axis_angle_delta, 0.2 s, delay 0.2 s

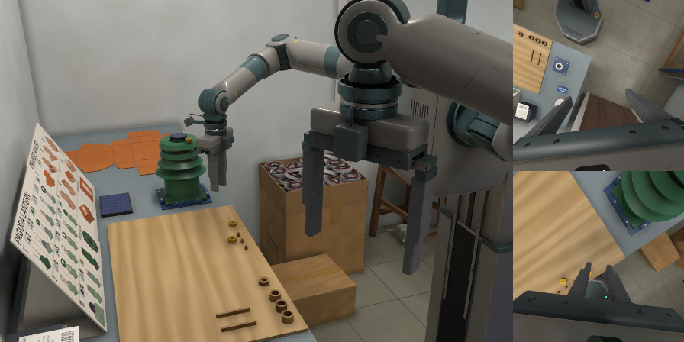R 478 -466 125, 0 0 -100, -67 -74 0, 36. L 478 477 438, 0 0 -100, -54 84 0, 128. Base. Camera 748 1001 770, -24 -90 -38, -96 26 -2

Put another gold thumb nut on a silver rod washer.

right position: -1.7 4.7 -5.2; rotation: 0.01 0.01 1.00 20.9
left position: 0.0 0.0 0.0; rotation: -1.00 0.00 0.04 0.1
base: 0.0 0.0 0.0
